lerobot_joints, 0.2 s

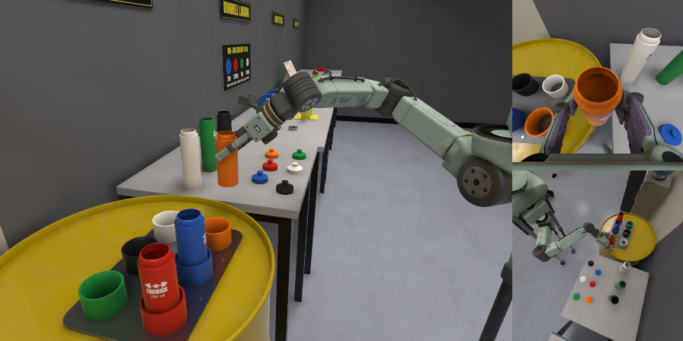R joints 43 108 -76 112 70 -67 -120, 818 184 179, 73 25 -63, 33 -94 0, 54. Torso joints 618. Base. Camera 342 811 452, 48 -79 -39, -85 -52 0
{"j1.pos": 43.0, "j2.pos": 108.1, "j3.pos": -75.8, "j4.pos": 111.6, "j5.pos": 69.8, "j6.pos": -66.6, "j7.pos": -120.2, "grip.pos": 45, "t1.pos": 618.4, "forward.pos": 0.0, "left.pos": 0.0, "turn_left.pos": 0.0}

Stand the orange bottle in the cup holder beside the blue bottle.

{"j1.pos": 38.5, "j2.pos": 108.4, "j3.pos": -75.9, "j4.pos": 112.4, "j5.pos": 69.8, "j6.pos": -66.4, "j7.pos": -119.6, "grip.pos": 33, "t1.pos": 618.0, "forward.pos": 0.2, "left.pos": -0.1, "turn_left.pos": 0.0}
